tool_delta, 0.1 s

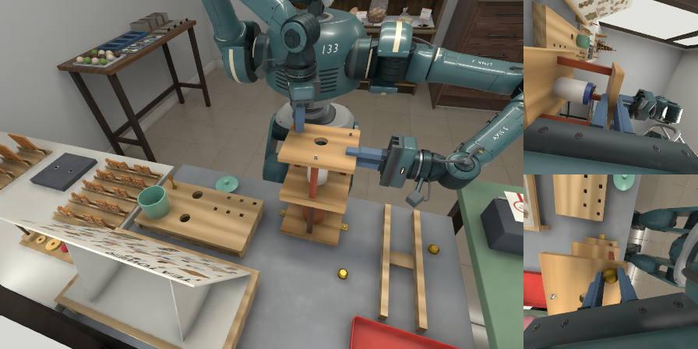R 65 378 571, 0 100 0, -3 0 100, 25. L 171 400 463, -94 0 33, 0 -100 0, 12. Base. Camera 1418, -5 69 72, 100 7 0

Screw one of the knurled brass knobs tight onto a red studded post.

R500500500500500499510 L500500500501500500488 B500500500
